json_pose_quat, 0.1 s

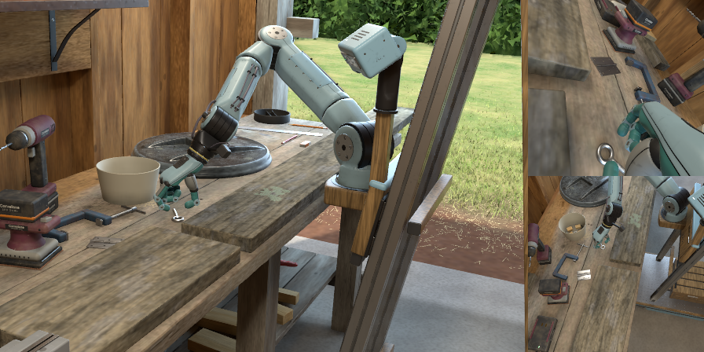R 615 211 27, 0 0 -100, 64 77 0, 23, tips 17 20 106, 16 73 108, 6 43 74, -10 41 66, -21 39 59. Camera -190 1524 595, 38 -88 -29, -91 -41 5
{"arm": {"position": [0.615, 0.211, 0.027], "rotation": [0.001, -0.339, -0.941, -0.001], "gripper": 0.023, "thumb": [0.017, 0.020, 0.106], "index": [0.016, 0.073, 0.108], "middle": [0.006, 0.043, 0.074], "ring": [-0.010, 0.041, 0.066], "little": [-0.021, 0.039, 0.059]}}

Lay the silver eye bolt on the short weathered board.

{"arm": {"position": [0.614, 0.212, 0.021], "rotation": [0.001, -0.334, -0.942, -0.001]}}
